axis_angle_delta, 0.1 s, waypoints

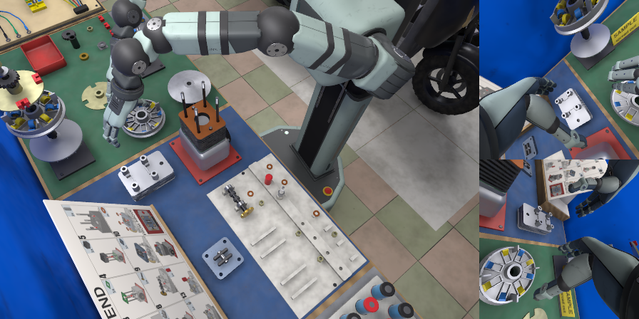R 612 -130 150, 12 -7 -99, 62 78 2, 81, tips 13 -10 103, 17 86 105, 4 90 105, -11 91 102. L 638 5 199, -25 -14 -96, -92 -28 28, 81, tips 13 18 99, 18 -97 100, 3 -98 101, -10 -98 98. Base. Camera 651 533 880, -26 -41 -88, -88 47 4

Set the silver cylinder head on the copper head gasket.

right position: 0.3 0.6 1.4; rotation: 0.27 0.48 -0.83 10.8; thumb: 0.0 0.0 0.0; index: 0.0 0.3 -0.1; middle: 0.0 0.0 -0.1; ring: 0.0 0.0 0.0
left position: 0.4 0.7 -0.4; rotation: 0.26 -0.31 -0.91 14.8; thumb: 0.0 0.0 0.0; index: 0.0 0.0 0.0; middle: 0.0 0.0 0.0; ring: 0.0 0.0 0.0
base: 0.0 0.0 0.0
